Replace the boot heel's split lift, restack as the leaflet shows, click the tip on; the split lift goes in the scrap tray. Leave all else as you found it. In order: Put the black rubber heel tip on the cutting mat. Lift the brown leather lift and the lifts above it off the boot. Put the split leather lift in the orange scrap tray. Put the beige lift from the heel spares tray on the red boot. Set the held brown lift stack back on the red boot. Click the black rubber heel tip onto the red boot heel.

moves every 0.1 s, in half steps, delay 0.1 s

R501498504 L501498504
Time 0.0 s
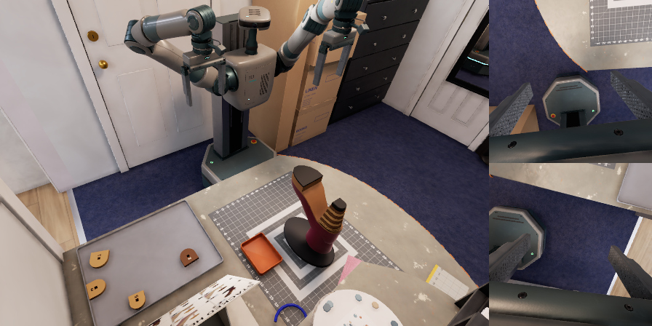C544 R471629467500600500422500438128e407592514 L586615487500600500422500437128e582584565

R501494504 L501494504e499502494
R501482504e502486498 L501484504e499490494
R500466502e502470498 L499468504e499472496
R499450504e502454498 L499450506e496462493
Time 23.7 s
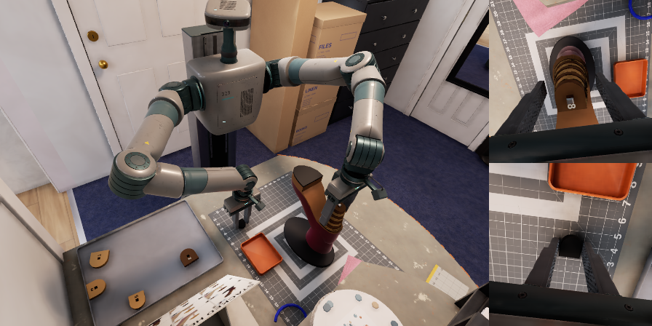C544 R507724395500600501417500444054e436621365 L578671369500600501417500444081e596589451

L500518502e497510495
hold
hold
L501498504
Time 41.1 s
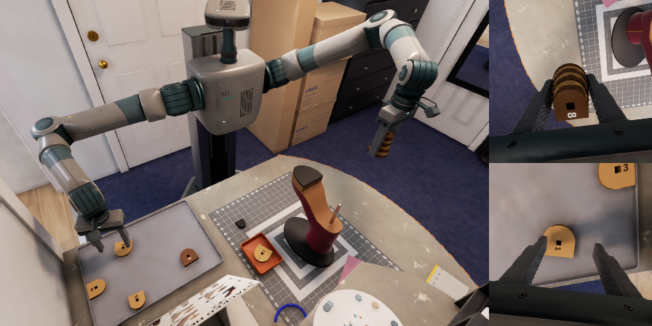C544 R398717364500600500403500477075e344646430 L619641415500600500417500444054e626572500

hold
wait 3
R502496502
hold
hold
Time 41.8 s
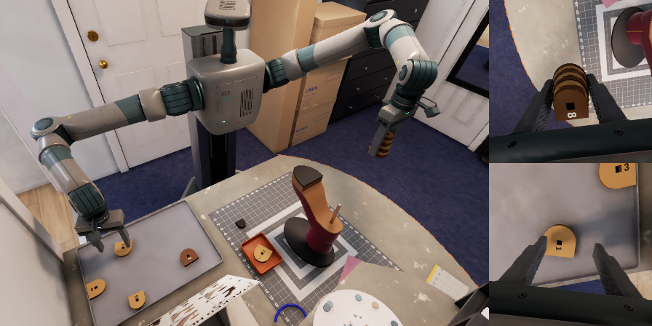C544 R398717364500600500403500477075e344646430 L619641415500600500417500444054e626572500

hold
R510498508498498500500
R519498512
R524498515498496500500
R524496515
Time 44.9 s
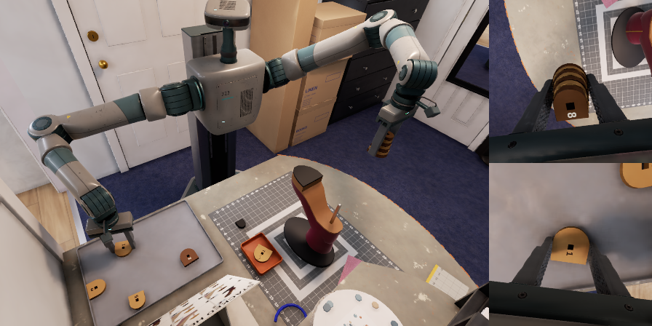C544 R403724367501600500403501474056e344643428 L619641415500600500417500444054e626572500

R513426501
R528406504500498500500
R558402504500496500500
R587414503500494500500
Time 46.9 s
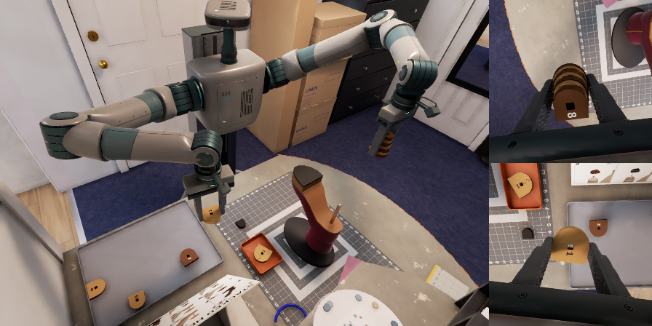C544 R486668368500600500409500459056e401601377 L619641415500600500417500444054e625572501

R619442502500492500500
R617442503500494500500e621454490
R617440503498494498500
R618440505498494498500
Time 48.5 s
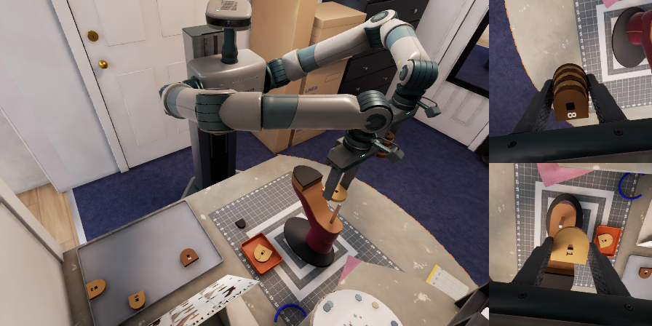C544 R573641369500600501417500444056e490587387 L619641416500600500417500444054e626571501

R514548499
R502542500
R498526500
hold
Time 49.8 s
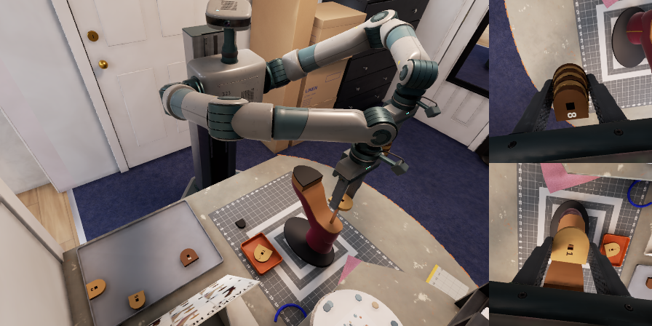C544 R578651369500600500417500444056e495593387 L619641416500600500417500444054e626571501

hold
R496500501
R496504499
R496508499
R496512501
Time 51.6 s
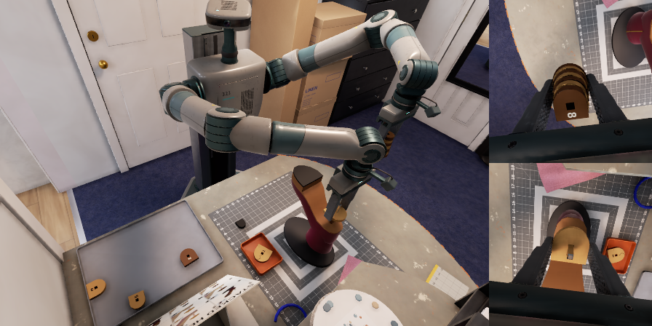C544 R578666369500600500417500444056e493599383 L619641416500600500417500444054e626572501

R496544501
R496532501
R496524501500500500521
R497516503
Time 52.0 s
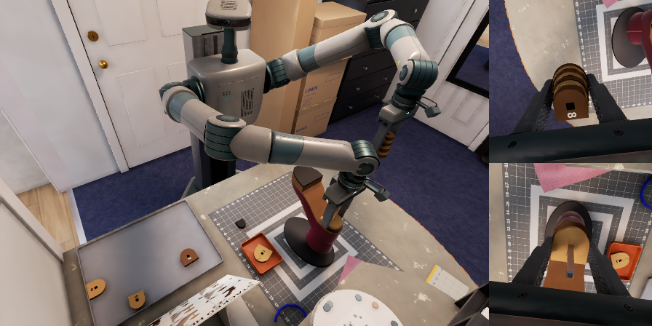C544 R578675369500600500417500444056e493604381 L619641416500600500417500444054e626571501

hold
R498500502
hold
hold
hold
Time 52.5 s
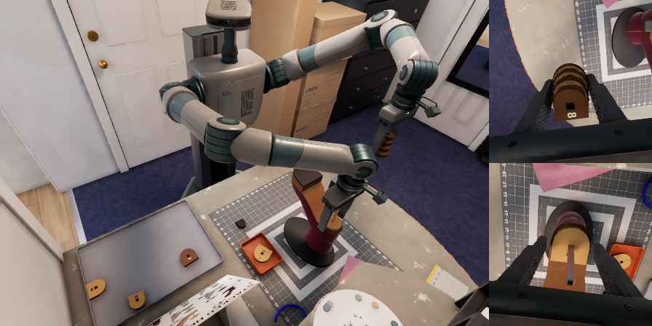C544 R578677369500600500417500444077e493605381 L619641416500600500417500444054e626571501

R496478501
R496454501
R496418501
R496394501
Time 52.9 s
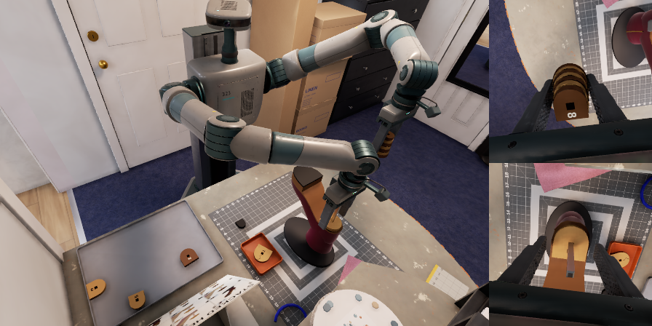C544 R578673369500600500417500444077e493603382 L619641416500600500417500444054e626571501

R498374500
R497372503
R486384503e508446529
R470404503
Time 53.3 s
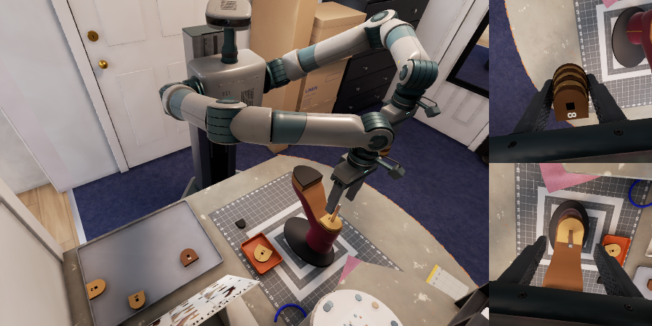C544 R578651369500600500417501444077e494594386 L619641416500600500417500444054e626571501

R441438501
R411466503 L493496497
R384488505 L482496485
R370498506 L469496470
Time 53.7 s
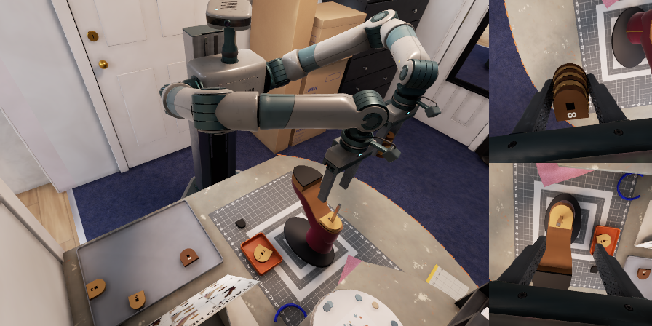C544 R567641369500600500417500444077e486586385 L619641415500600500417500444054e626571501

R365512511e369494461 L450496448
R367528517500500502497 L433498427e455500418
R378550525 L417498412e442500402
R392574532500500502496 L411498405e434502396
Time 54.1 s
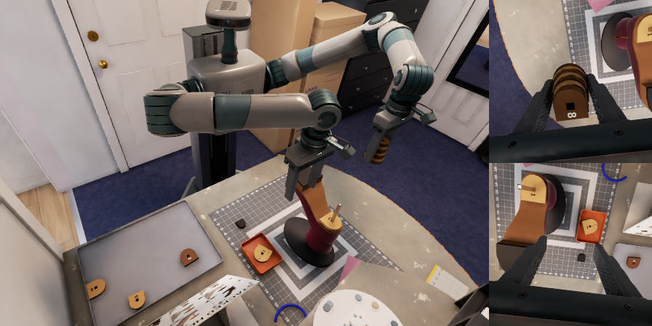C544 R544644371501600499417500444075e461584378 L610641405500600501417500444054e621571492

R413596540 L409498403e428508395
R428608545 L411498403e424516396
R439614546 L411498403e418522397
R445614547502502502495 L413500404e414528400
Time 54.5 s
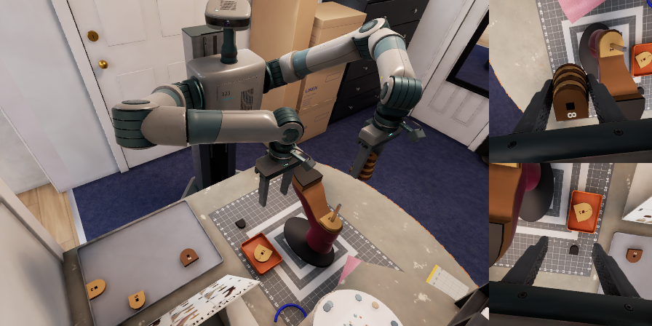C544 R529661377500600499417500444072e445589373 L594641388500600501417501444054e608571474

R445614549 L419500413e417532410
R445614549502500500497 L431506427e425534422
R445614547 L452522449e449534444
R447614547500500500497 L471538470
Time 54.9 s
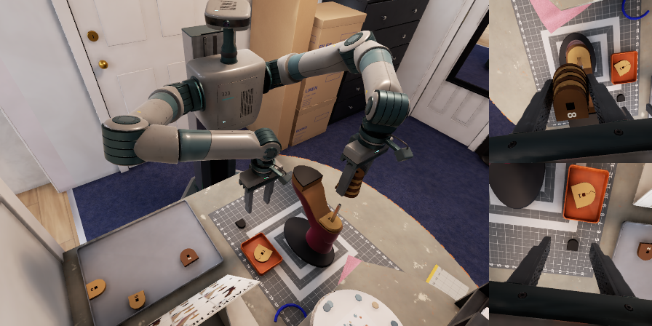C544 R519682385500600500417500444064e437598370 L580642372500600501417501444054e594576458

R449614546 L487544488
R453612545 L498540498
R463604535 L500524502
R475592524e502560489 L501510504
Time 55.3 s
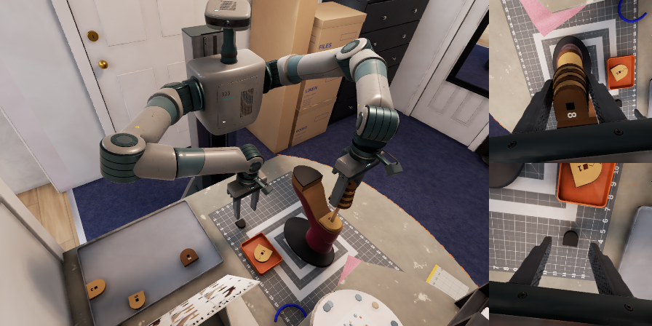C544 R509703393500600499417500444061e433609367 L577649369500600500417500444054e591580453

R487572513e507544492
R495554507 L501498504
R500530502
R500512502
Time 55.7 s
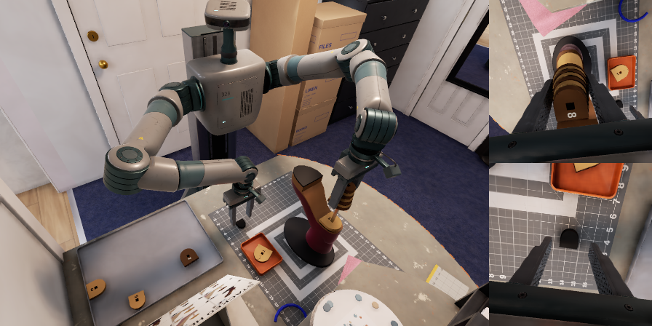C544 R507716395500600500417500444061e433618365 L577650369500600500417500444054e592581453

hold
hold
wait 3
R503498503
R505498503 L503496505
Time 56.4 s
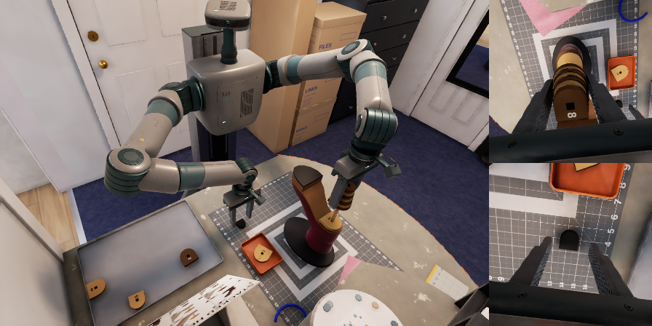C544 R507717395500600500417500444061e434619365 L577650369500600500417500444054e592581453

hold
hold
L501498504
hold
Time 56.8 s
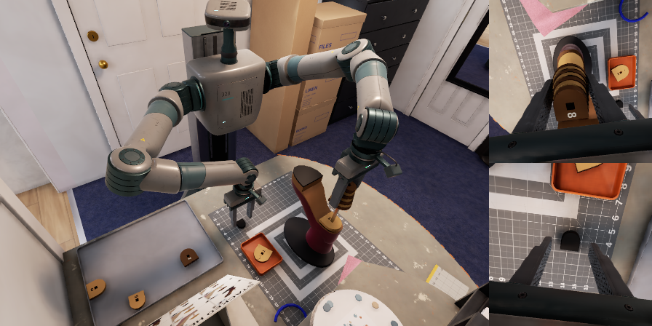C544 R507717395500600500417500444061e434619365 L578650369500600500417500444054e592581454

hold
R501512504 L501500504
R501528504 L501502504
R501538504502500500500 L501508504
R500534502 L501512504
R500522502 L501514504
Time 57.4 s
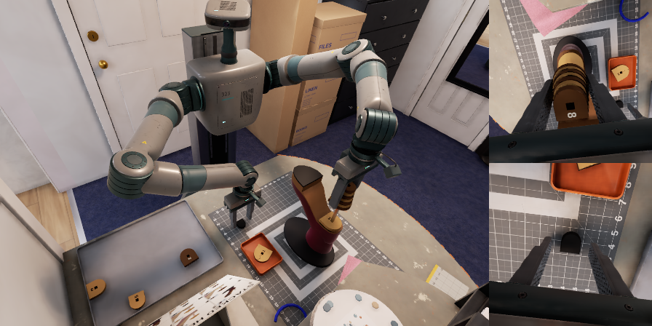C544 R508721395500600500417500444061e435622365 L578651369500600500417500444054e592581454

L501514504
L501510504
hold
hold
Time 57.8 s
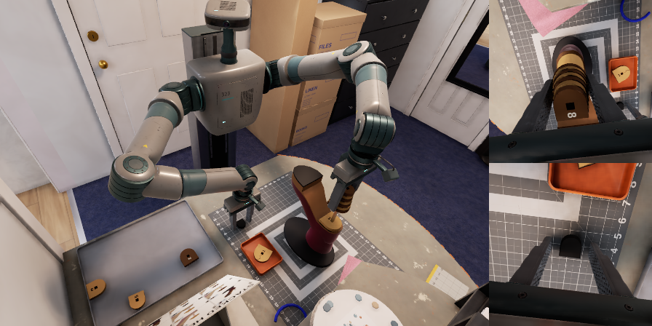C544 R508724395500600501417500444061e435624365 L578654369500600500417500444054e593582453

R500498502498500500460
R500498502498500500460
R500498502500500500460
R498498502500500500467
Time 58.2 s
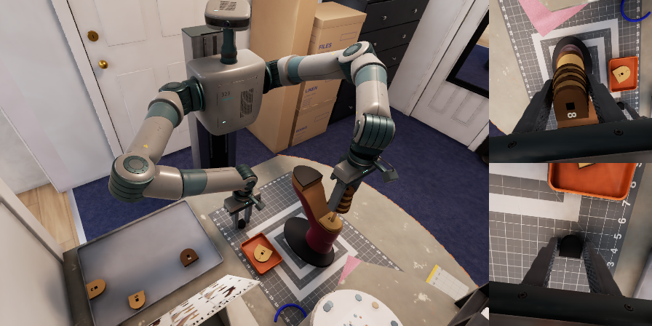C544 R508724395500600500417500444033e435624365 L578654369500600500417500444054e593582453

hold
hold
R501498504
hold
hold
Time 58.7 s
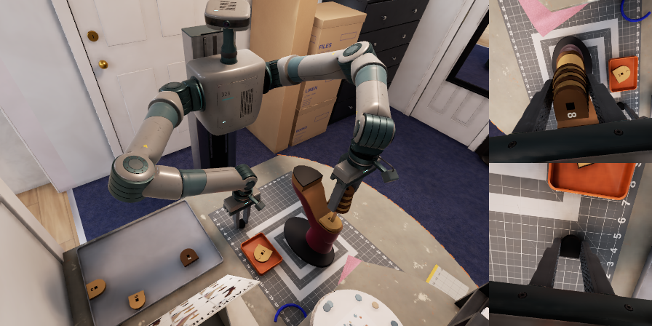C544 R507724395500600500417500444031e435624365 L578654369500600500417500444054e593582453

hold
L501512504
L501528504
L501546504
L501554506e506522490
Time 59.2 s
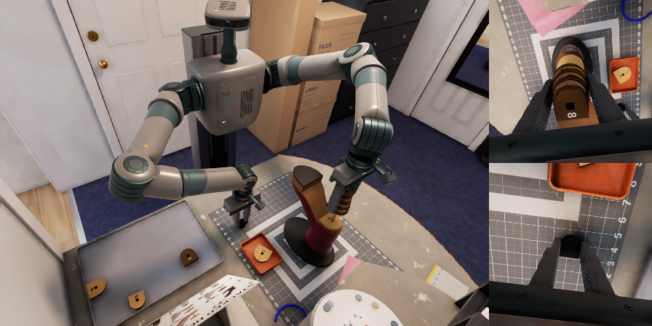C544 R507724395500600500417500444031e435624365 L578656369500600500417500444054e594583453

L501558506
L501554506
R500498502 L501546506500500500500
L501538504
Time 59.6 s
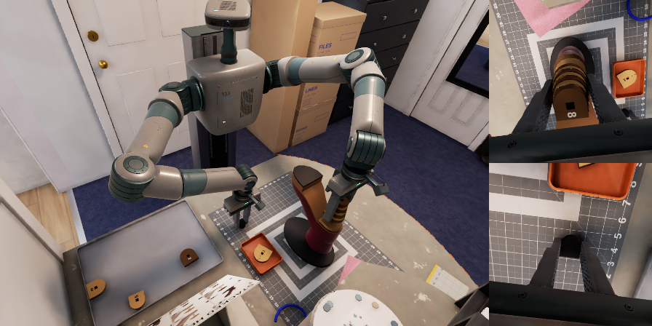C544 R507724395500600500417500444031e435624365 L578668369500600500417500444054e595586452

L501530504
L501522504
L501512504
L501506506500500500525
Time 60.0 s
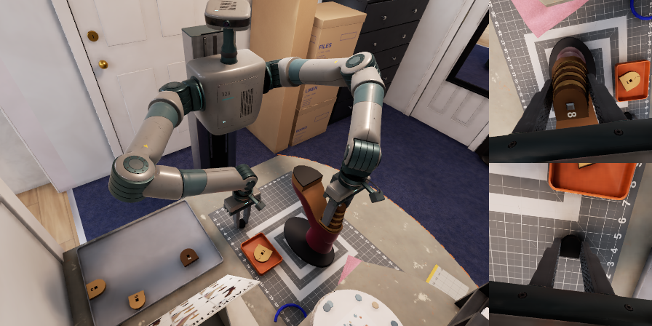C544 R507724395500600500417500444031e435624365 L578673369500600500417500444054e597589451

hold
hold
hold
R500494502 L500498502
R500480502
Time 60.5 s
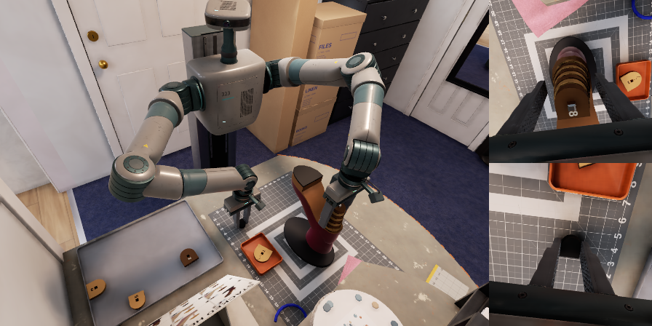C544 R508724395500600500417500444031e435624365 L578674370500600500417500444079e597590451

R500458502 L500494502
R504426499e493452506 L498480502
R509400494e494436510 L499458504
R517382486e494428511 L501426504
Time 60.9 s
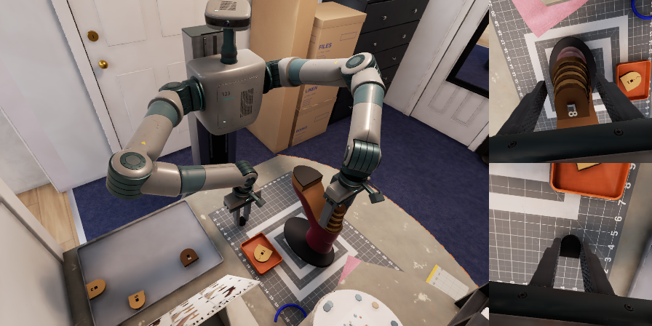C544 R508720395500600500417500444031e434620365 L578674369500600500417500444079e597589451

R528378477e503430514 L501400504
R536376469e507432515 L500384502
R540378467e516438515 L501382504
R541378464e518444515 L509396512
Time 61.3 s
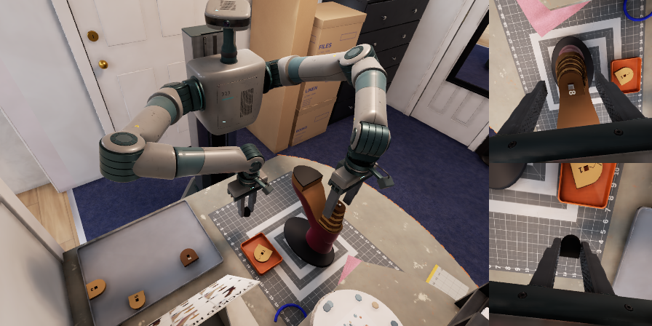C544 R512697391500600500417500444031e433607367 L578658369500600500417500444079e594583453

R541380464e520448514 L520414526
R543380464e526446517 L542446550
R543380464e529446518 L560472569
R543380464e533450517 L576490586
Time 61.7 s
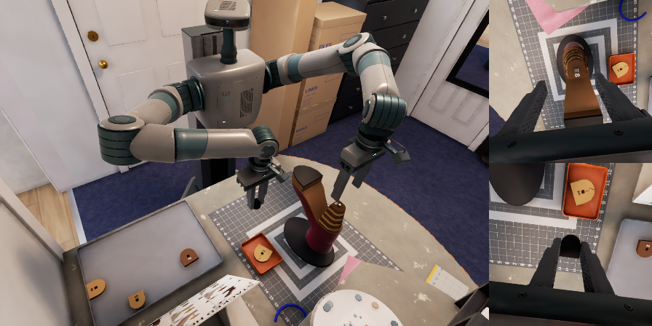C544 R519675384500600501417500444031e436597370 L581642373500600500417500444079e594576458

R545380463e539454518 L582498594
R551386464e551456519 L586498600
R564394465e570460521 L586498602
R585414469e593470521 L588498601e569494591
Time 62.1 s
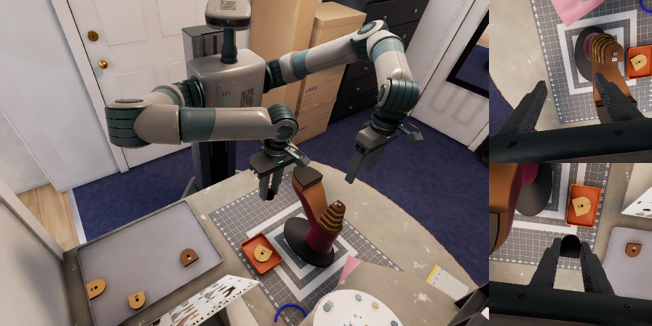C544 R526657378500600501417500444031e442587374 L593641386500600500417500444079e608572473

R605434475e613480522 L588500599e563498591
R618462480e628492525 L582498594e556502586
R626482485e636504529 L574498586e548508578
R630494488e641514534 L556498568
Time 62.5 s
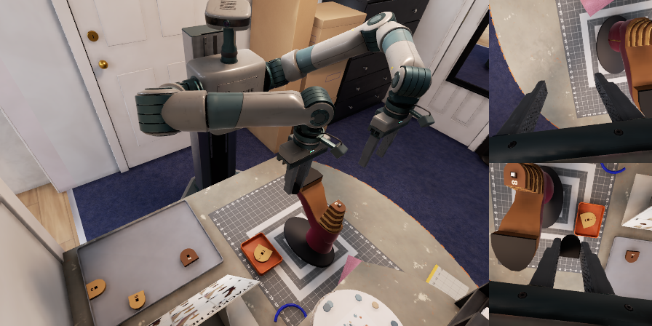C544 R545641372499600501417500444031e460583378 L611641406500600500417499444079e620571491

R628500488e642522542 L537498547
R617506491e633526544 L518498525
R600512490
R570528493
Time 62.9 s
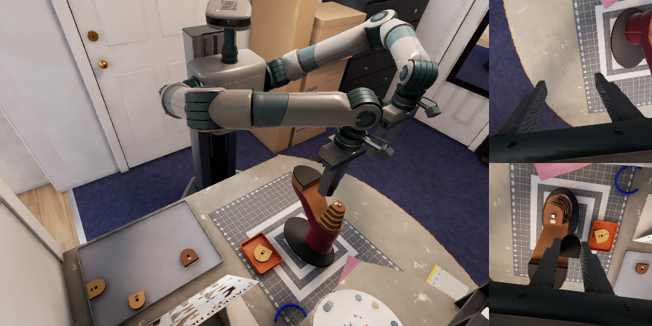C544 R568641370499600501417500444031e485585385 L619641416499600500417499444079e626571501

R544542494
R518548496
R506542499
R498526500
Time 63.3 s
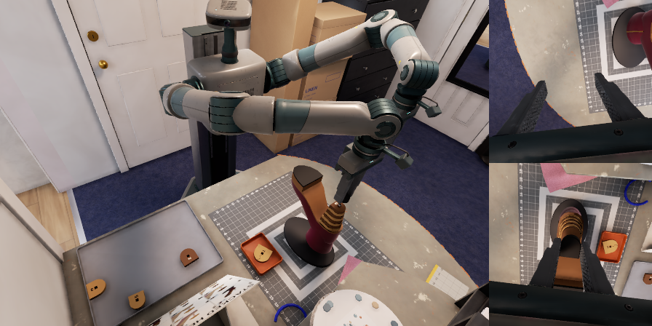C544 R578647369499600500417500444031e496590389 L620641416500600500417500444079e626571501

R497512503
hold
hold
hold
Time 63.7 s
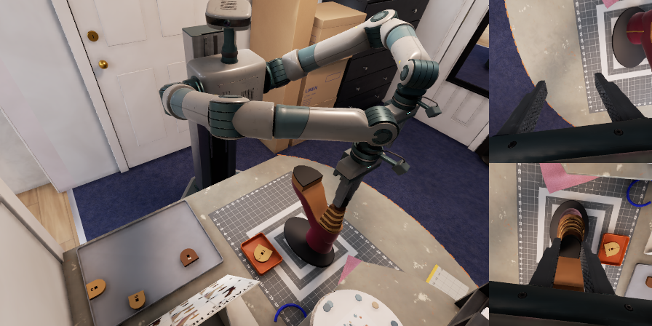C544 R578650369500600500417500444032e495592388 L619641416500600500417500444079e626571501

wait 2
R496498501
R494498499 L494496499
hold
R494498499
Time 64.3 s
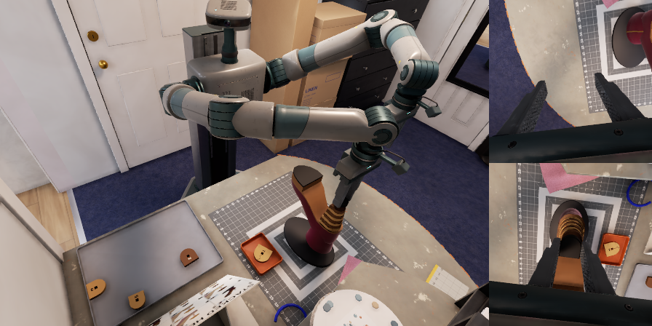C544 R578650369500600500417500444033e495592388 L619641416500600500417500444079e626571501

L496498499
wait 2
R496500501
R496504501500498500500
R496508501
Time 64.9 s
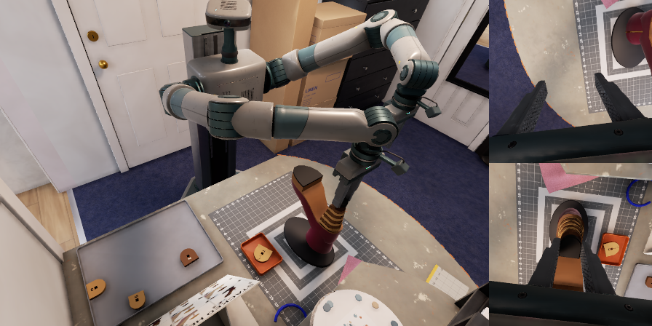C544 R578651369500600500417500444033e495592387 L619641415500600500417500444079e625571501

R498512500
R498516500
R498520500
R497524503
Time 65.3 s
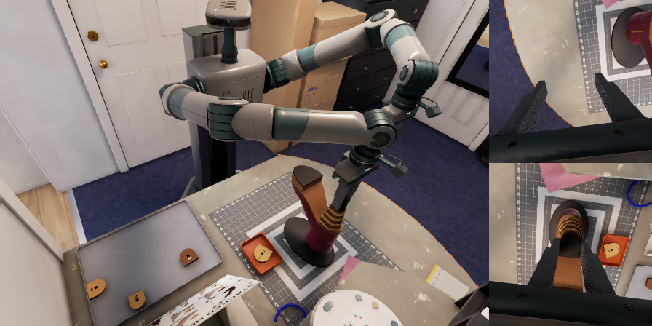C544 R578652369500600500417500444033e495593387 L619641415500600500417500444079e625571501

R497530503
R497536503
R497542503
hold
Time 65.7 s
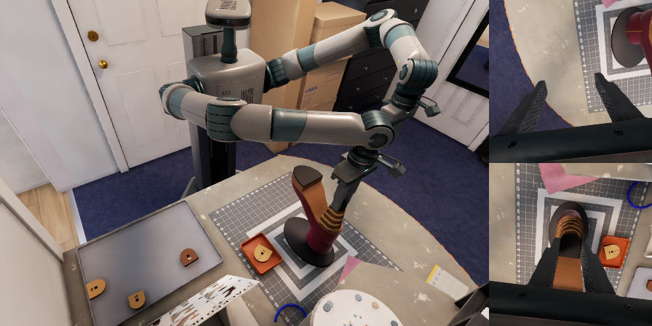C544 R578654368501600499417500444033e494594386 L619641416500600500417500444079e625571500

hold
R497532503
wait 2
R497522503
R497510503
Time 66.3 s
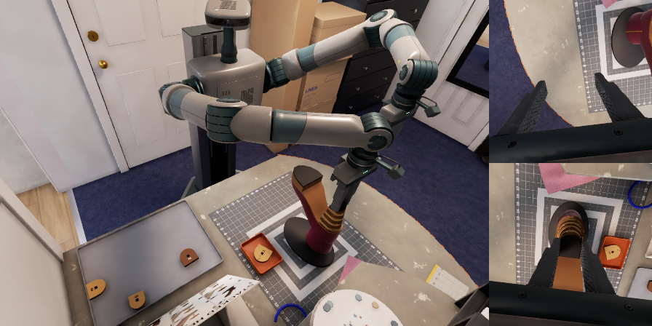C544 R578655369501600499417500444033e494594386 L619641416500600500417500444079e625571500

R497500503
R497492503
L497496503
R497490503
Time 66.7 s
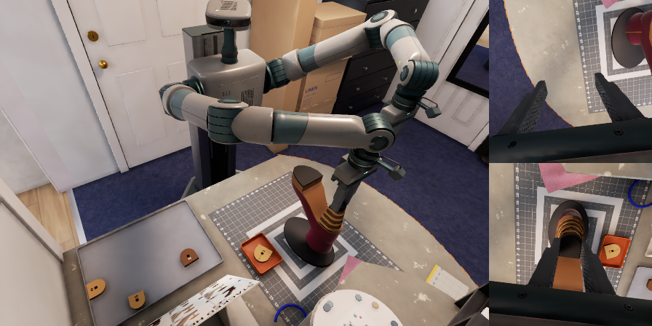C544 R578655369500600500417500444033e495594386 L619641415500600500417500444079e625571500

hold
hold
R497492503500500500507
R497494503500500500527
hold
